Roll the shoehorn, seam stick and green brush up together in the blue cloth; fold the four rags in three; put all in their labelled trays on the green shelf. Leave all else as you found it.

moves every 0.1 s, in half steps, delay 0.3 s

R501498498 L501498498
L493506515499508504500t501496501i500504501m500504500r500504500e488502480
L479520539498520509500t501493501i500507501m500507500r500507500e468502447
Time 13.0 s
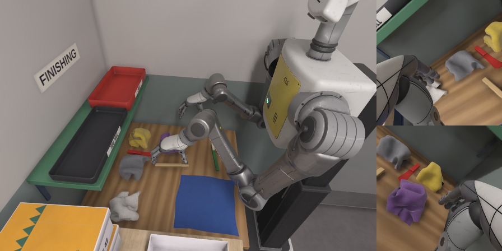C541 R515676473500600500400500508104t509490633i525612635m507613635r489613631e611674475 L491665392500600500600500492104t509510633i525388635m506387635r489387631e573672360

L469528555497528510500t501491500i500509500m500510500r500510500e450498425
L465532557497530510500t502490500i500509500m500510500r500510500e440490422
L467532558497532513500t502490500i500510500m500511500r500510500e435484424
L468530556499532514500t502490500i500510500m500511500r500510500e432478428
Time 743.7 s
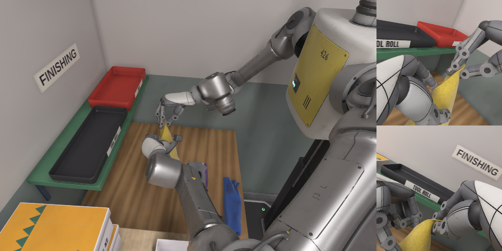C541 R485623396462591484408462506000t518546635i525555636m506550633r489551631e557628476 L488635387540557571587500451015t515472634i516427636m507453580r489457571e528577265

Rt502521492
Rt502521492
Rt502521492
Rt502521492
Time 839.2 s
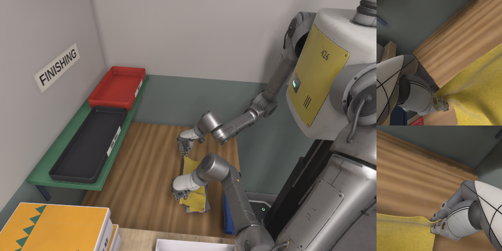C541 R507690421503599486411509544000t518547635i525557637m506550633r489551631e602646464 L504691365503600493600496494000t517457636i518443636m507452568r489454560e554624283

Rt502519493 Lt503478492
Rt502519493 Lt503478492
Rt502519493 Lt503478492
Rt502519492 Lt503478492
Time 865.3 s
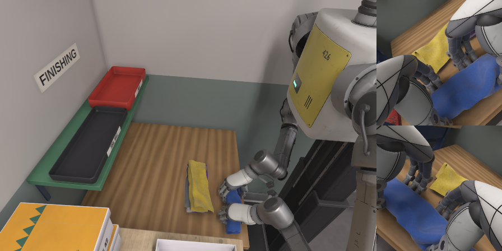C541 R559711376500599488401498488057t512510634i525585635m507581635r489577631e635644455 L557711353501599512596502472053t512487634i525417635m507419635r489422631e582621263

Rt501513499r500498500 Lt501484498
Rt501513499 Lt501484498
Rt501513499 Lt501485498
Rt501513499 Lt501484498
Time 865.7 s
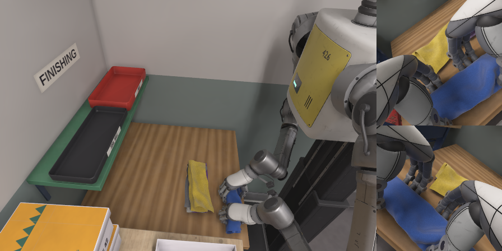C541 R559711376499599488401498488057t512510634i525585635m507581635r489577631e635644455 L557711353501599512596502472053t512487634i525417635m507419635r489423631e582621263

Rt501513499 Lt501484499
Rt501513499r500498499 Lt501485499
Rt501513499m500494499 Lt501485499
Rt501513499i499490499 Lt501485498
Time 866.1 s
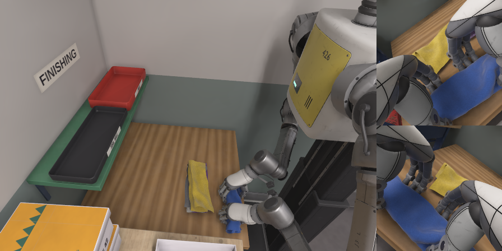C541 R559711376499599488401498488057t512510634i525585635m507581635r489577631e635644455 L557711353501599512596503472053t512487634i525417635m507419635r489423631e582621263

Rt501514499r500499500 Lt501485498
Rt501514499 Lt501485498
Rt501514499 Lt501485499
Rt501514499 Lt501485499
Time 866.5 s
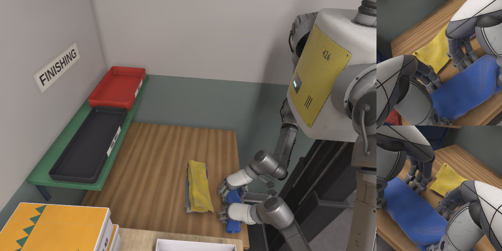C541 R559711376499599488401498488057t512510634i525584635m507581635r489576631e635644455 L557710353501599512596502472052t513486634i525417635m507419635r489423631e582621263

Rt501514499 Lt501485499
Rt501514499i500491499m500494499 Lt501486499m500506499
Rt501514499 Lt501486498
Rt501514499 Lt501486498
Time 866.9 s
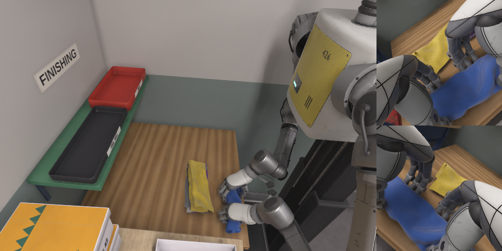C541 R559710376499599488401498488056t512510633i524584635m507581635r489577631e635644455 L557711353501599512596502472050t513485634i525417635m507419635r489423631e582621263

Rt500509500i500491499m500496500r500499500 Lt501486498i499506500
Rt500508500i500492499m500495500 Lt500491499i499505500m500505499
Rt500508499i500492499 Lt500491499m500506499
Rt500509499i499491499m500495500r500499500 Lt500491499i500505499
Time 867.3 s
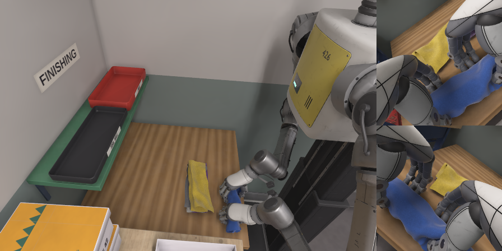C541 R559711376500599488401498488042t514519633i525579635m507576634r489575631e635644455 L557711353501599512596502472044t513481634i525419635m507421635r489423631e582621263

Rt500509499 Lt500490498i500505499m499506499
Rt500509499i499491499m500495499 Lt501489498
Rt500510499i500490499m500494499r500499500 Lt501489498
Rt501511498i500490498 Lt501489498m500506499
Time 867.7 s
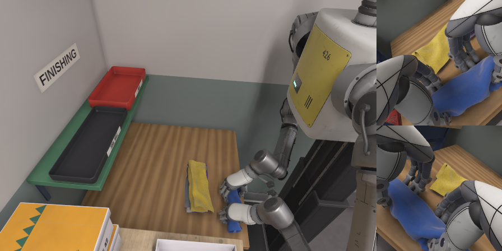C541 R559710376500599488401498488037t514522634i525576635m507573635r489574631e635644455 L557711353501599512596502472038t514478634i524423635m507424635r489423631e582621263

Rt501512498m500493498 Lt501489498
R503502502500498500500t501512498i499489498r500499500 Lt501489499
Rt501512498 Lt501489498
Rt501512498 Lt501488498i500505499
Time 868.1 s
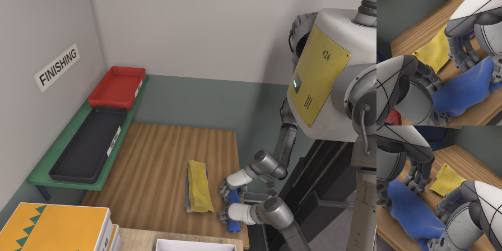C541 R559710376499599488401498488037t514521634i525575636m507572636r489573631e635644455 L557711353501599512596502472038t514478634i525423635m506424635r489423631e582621263

Rt501512498r500499500 Lt501488498
Rt501512498 Lt501488498
Rt501512498 Lt501488498
Rt501512498 Lt501488498
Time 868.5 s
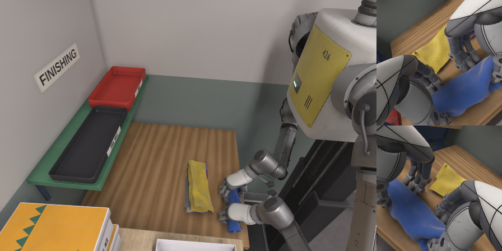C541 R559710376500599488401498488036t514521634i525575636m507572636r489572631e635644455 L557711353501599512596502472038t514478634i525423635m507424636r489423631e582621263

Rt500507499i500496499m500500499r500505501 Lt501488498
Rt499495500i500509500m500513500r500515501 Lt501488498
Rt498486500i500519499m500519500r500522500 Lt501488498
Rt497484500i500520499m500520500r500518500 Lt501488498
Rt498486499i500512499m500512499r500511499 Lt501489498m500506498
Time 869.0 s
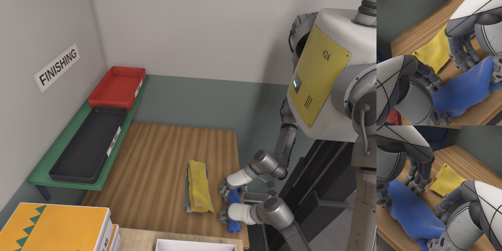C541 R559710376499599488401498488037t514521634i525575636m507572636r489573631e635644455 L557711353501599512596502472038t514478634i525423635m507424636r489423631e582621263

Rt499491499 Lt501489498i499505499
Rm500502500r500501500 Lt501489498
Rt500500501 Lt501489498
Rt500503501 Lt501489498
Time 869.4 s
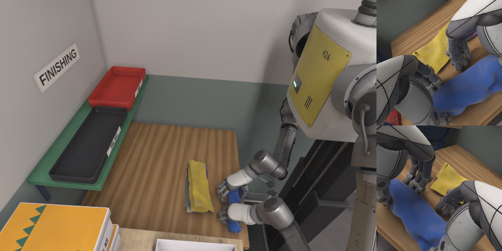C541 R560711376500599488401498487075t511504633i525596635m507595635r489596631e635644455 L557711353501599512596502472037t514477634i525423635m507425636r489423631e582621263

Rt501504501 Lt501489498
Lt501489498
Rt501503500 Lt501489498
Lt501489498
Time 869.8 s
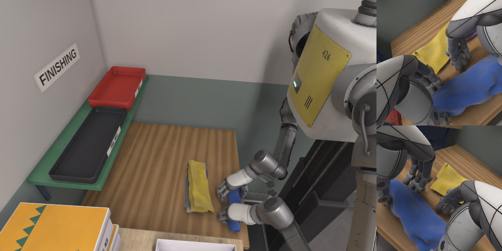C541 R560711376500599488401498487077t511503634i525596635m507596636r489597632e635644455 L557711353501599512596502472037t514477634i524423635m507425635r489423631e582621263

Rt500503500 Lt501489498
Lt501489498
Lt501489498
Lt501489498
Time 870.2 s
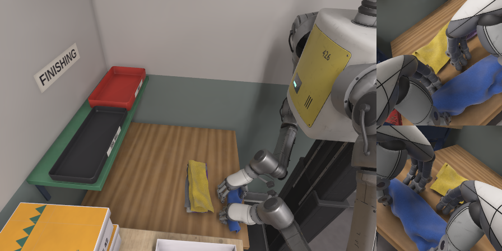C541 R560711376500599488401498487075t511505634i525596635m507596636r489597632e635644455 L557711353501599512596502472037t514477634i524423635m507425635r489423631e582621263

Lt501489498
Lt501489498
Lt501489498
Lt501489498
Lt501489498
Rt500501500 Lt501489498
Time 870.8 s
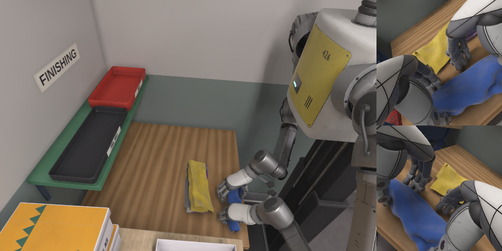C541 R560711376500599488401498487074t511506634i525596635m507596636r489597632e635644455 L557711353501599512596502472037t514477634i524423635m507425635r489423631e582621263

R499502502 Lt501489498
Lt501489498
Lt501489498
Rt500501500 Lt501489498
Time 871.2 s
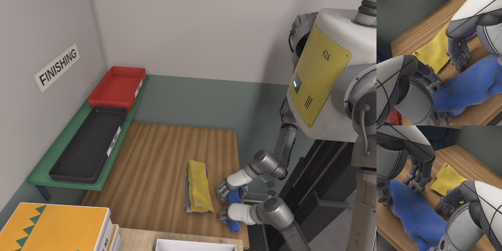C541 R560711376500599488401498487074t511506634i525596635m507596636r489597632e635644455 L557711353501599512596502472037t514477634i524423635m507425635r489423631e582621263

Lt501489498
Lt501489498
Lt501489498
Lt501489498
Lt501489498
Lt501489498
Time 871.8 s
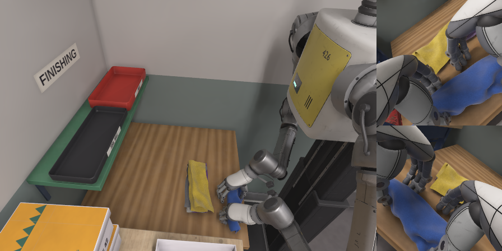C541 R559711376500599488401498487075t511506634i525596635m507596636r489597632e634644455 L557711353501599512596502472037t514477634i524423635m507425635r489423631e582621263

Lt501489498
Lt501489498
Lt501489498
Lt501489498
Lt501489498
Lt501489498
Lt501489498
Lt501489498
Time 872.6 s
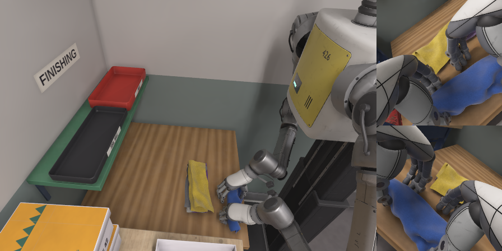C541 R559711376500599488401498487075t511506634i525596635m507596636r489597632e634644455 L557711353501599512596502472037t514477634i524423635m507425635r489423631e582621263

Lt501489498
Lt501489498
Lt501489498
Lt501489498
Lt501489498
Lt501489498
Lt501489498
Lt501489498
Lt501489498
Lt501489498
Lt501489498
Lt501489498
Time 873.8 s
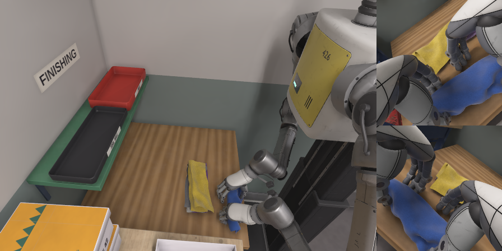C541 R559711376500599488401498487075t511506634i525596635m507596636r489597632e634644455 L557711353501599512596502472037t514477634i524423635m507425635r489423631e582621263

Lt501489498m500506499
Lt501489498
Lt501489499
Lt501489498
Lt501489498
Lt501489498i500506500
Lt501489498
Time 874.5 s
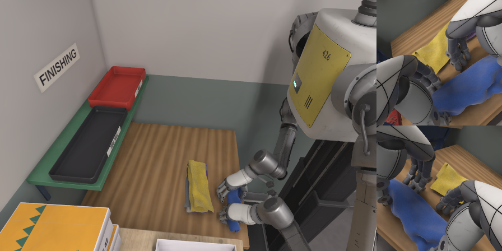C541 R559711376500599488401498487074t511506634i525596635m507596636r489597632e634644455 L557711353501599512596502472037t514477634i524423635m507425636r489423631e582621263

Lt501489498i500506499
Lt501488498i500507499m500507498
Lt501488498
Lt501488498
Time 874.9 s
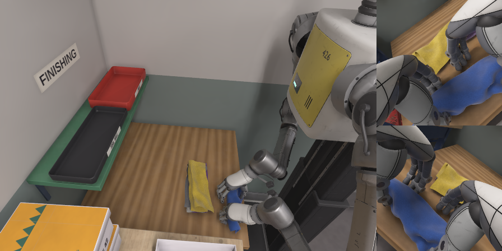C541 R559711376500599488401498487074t511506634i525596635m507596636r489597632e634644455 L557711353501599512596502472037t514477634i524423635m507425636r489423631e582621263

Lt501488498
Lt501488498
Lt501488498
Lt501488498
Lt501488498
Lt501488498
Lt501488498
Lt501488498
Lt501488498
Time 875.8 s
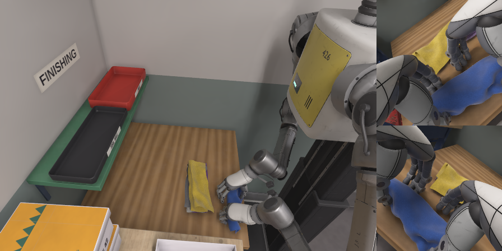C541 R559711376500599488401498487075t511506634i525596635m507596636r489597632e634644455 L557711353501599512596502472037t514477634i525423636m507425636r489423631e582621263

Lt501488498
R500498503t500499500i500502500m500502500r500502500 L502500501t501488498
R500496503t499495500i500505500m500505500r500505500 L502498501t501488498
R501492506t499495500 L502494501t501488498
R501490506t499496500 L500490503t501488498m499507498
R501490506 L500490503t501488498
R501488506t500501500 L500488503t501488498
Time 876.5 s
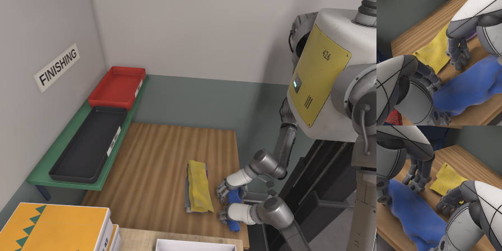C541 R559711376500599488401498487079t511504634i525599635m507598636r489599632e634644455 L557710353501599512596502472036t514477634i525424636m507425636r489423631e582621263

R501486506t500501500e497500510 L502488501t500491498i500504499m500506499
R501486506 L499488502t500493498i500503499
R499486507 L499486502t500496500i500501500
R498484506 L498484503t499501501i500499501m500502500
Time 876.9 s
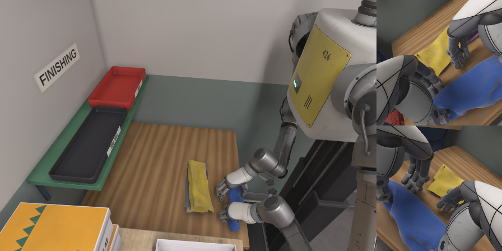C541 R559709377500599488401498487085t510500634i525601635m507601636r489601632e635644456 L557708353501599512596502472027t515471633i525428635m506428635r489423631e582620262

R497482508 L499482502t499501501
R498482509 L499482502t499500500i500501500m500502500
R498480509 L499480502t500498500i500502500
R498480509 L496478502t500498500m500502500e489490494
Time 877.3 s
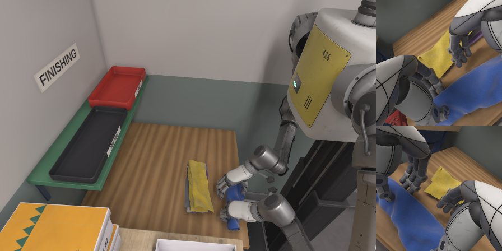C541 R559706378500599488401498487084t510501634i525601635m507601636r489601632e635644458 L556705353501599512596502472020t516467633i525430635m506433635r489423631e581619261

R498480509 L496480502t500497499i500502499m500502500e488490496
Lt500502501i500501500m500500501r500501501
R500496503 L500496503t500499501i500503501m500503501r500504501
Li500502501m500504500r500504500
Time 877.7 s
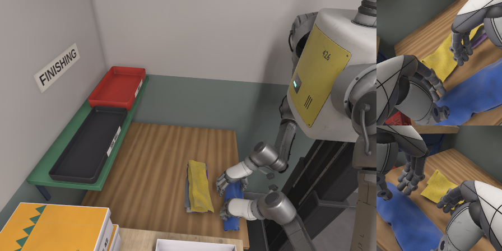C541 R558702379500599488401498487084t510501634i525601635m507601636r489601632e635644459 L555701353501599512596502472018t516467633i525431635m506435635r489423631e580618260

Lt501496500i500505500m500505500r500506500
Lt501496500i500506500m500505500r500506500
Lt501496500m500505500
Lt501496500i500506500m500505500r500506500
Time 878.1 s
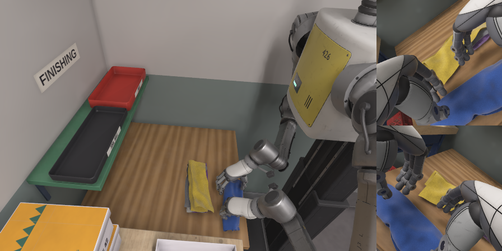C541 R558700380500599488401498487084t510501634i525601635m507601636r489601632e635643459 L555700353501599512596502472014t516466634i525434636m506438635r489426632e580617260

Lt500499500m501500500r500506500
R502498507 L503498502t499503500i500495500m500490500r500501500
R503496512 L502496504500498500500t499507500i500489500m500487500r500495500
R504494518 L503494505497496500500t498510500i500487500m500486500r500491500
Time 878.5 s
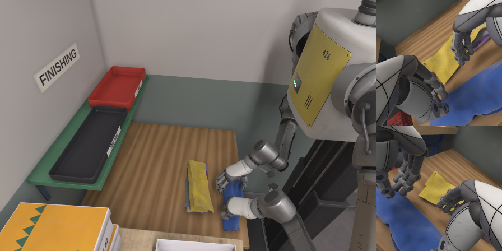C541 R558700380500599488401498487084t510501634i525601635m507601636r489601632e635643459 L555700353501599512596502472003t517461634i525440636m506444636r489433632e580617260

R504494518 L504494508t498511500i500488500m500488500r500490500
R504496518 L504496508497498500500t498511500i500489500m500489500r500490500
R504496518 L503498505498496499500t498511500i500489500m500489500r500489500
R504496518 L503498505t498511500i500489500m500489500r500489500
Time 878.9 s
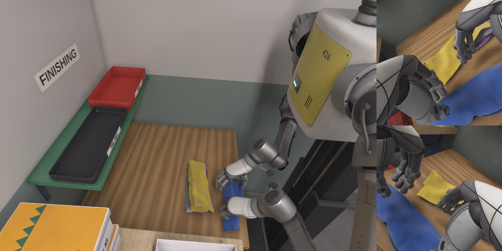C541 R558700381500599488401498487084t510501634i525601635m507601636r489601632e636643461 L555700354501599512596502473015t516465634i525434636m507434635r489432632e580618260

R502494517 L503496505499496502500t498511500i500489500m500489500r500489500
R502494517 L503496505t498511500i500489500m500490500r500490500
R504494518 L505498507497498500500t498511500i500489500m500490500r500490500
R504496518499500502500 L502500507498498499500t498510500i500490500m500489500r500489500
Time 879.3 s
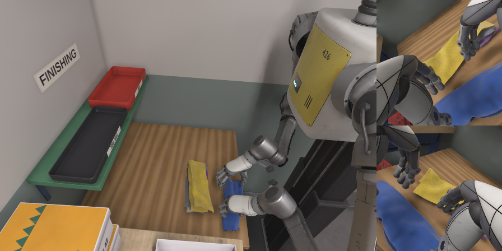C541 R558699385500599488401498487084t510501634i525601635m507601636r489601632e637642464 L555699355501599511597501475044t514479634i525419636m507419635r489418632e581619261

R504496518 L502498507498496499500t498510500i500490500m500489500r500489500
R502496514 L502498507t499508500i500492500m500492500
L504498508t499504499r500496499
L502500507
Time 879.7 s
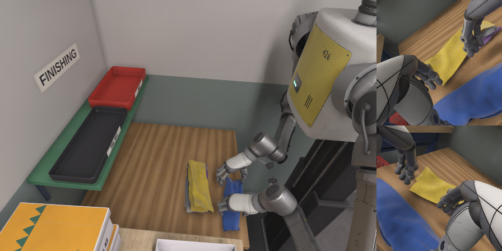C541 R559698388500599488401498487084t510501634i525601635m507601636r489601632e638641467 L556699356501600509597501477072t511493634i525405636m507405636r489405632e581620263

L502500507r500499500
L504502508
L505502509
L504502508
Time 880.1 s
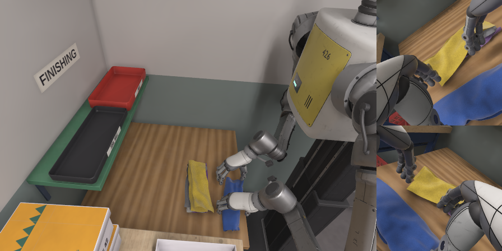C541 R559698390499599488401497487084t510501634i525601635m507601636r489601632e638641468 L556699357501600509598501478091t510502634i525395636m507395636r489395631e582622264

L504500508
L504502508
L504502508
L502504507
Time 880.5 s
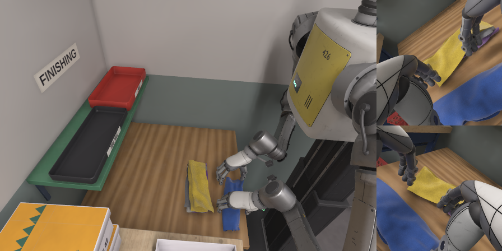C541 R559698390499599488401497487084t510501634i525601635m507601636r489601632e638641468 L557699359501600509598501478091t510502634i525395636m507395636r489394632e582623265

L502504507
L503504505e495504506
L502504504e493502505
L500508503
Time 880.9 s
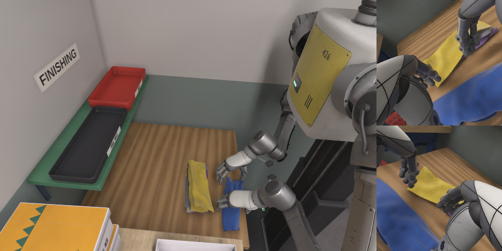C541 R559698390499599488401497487084t510501634i525601635m507601636r489601632e638641468 L557700360501600509598501478091t510502634i525395636m507395636r489394632e582624266

L502512501
L503518500
L500524500
L500526500
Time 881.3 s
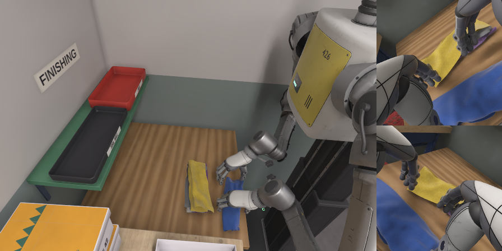C541 R559698390499599488401497487084t510501634i525601635m507601636r489601632e638641468 L557702361501600509598501478091t510502634i525395636m507395636r489394632e582625267

L502524501
L502518501
L502514501e495504506
L502512501
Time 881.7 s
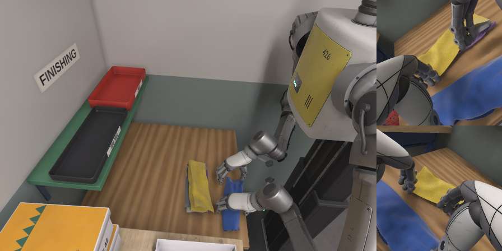C541 R559698390499599488401497487084t510501634i525601635m507601636r489601632e638641468 L557706360501600509598501478091t510502634i525395636m507395636r489394632e583626268

L502510501
L503508500
L503506500
hold
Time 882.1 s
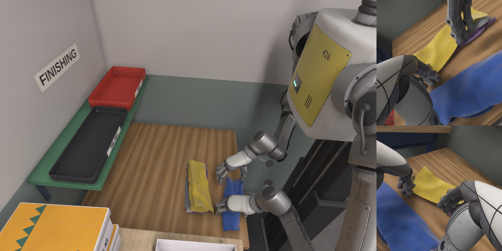C541 R559698390499599488401497487084t510501634i525601635m507601636r489601632e638641468 L557710361501600509598501478091t510502634i525395636m507395636r489394632e582627270

hold
Lt500499501i500499500
Lt501495501i500502500m500503500r500503500
Lt501492500i500506500m500507500r500507500
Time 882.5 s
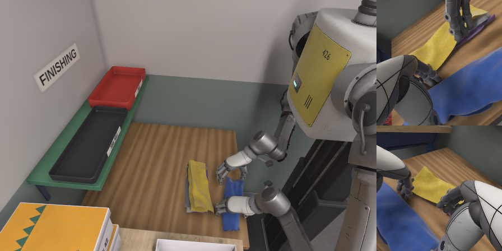C541 R559698390499599488401497487084t510501634i525601635m507601636r489601632e638641468 L557712360501600509598501478091t510502634i525395636m507395636r489394632e583627270

Lt502491500i500509500m500510500r500509500
Lt501491500i500510500m500511500r500510500
Lt501497500i500510500m500505500r500504500
Lt500497500i500503500m500504500r500505500
Lt500498500i500503500
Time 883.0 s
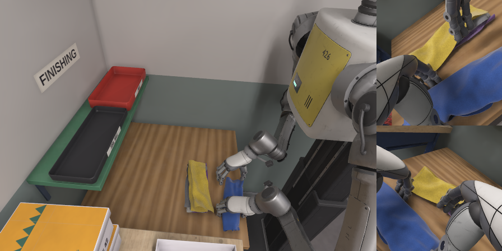C541 R559698390499599488401497487084t510501634i525601635m507601636r489601632e638641468 L557712360501600509598501478077t511494634i525401636m507402636r489401632e583627270

Lt500499500i500500499r500506500
Lt500494500i500503500m500502500r500505500
Lt500492499i500505499m500503499r500505500
Lt500492499i500505500m500504499r500504500
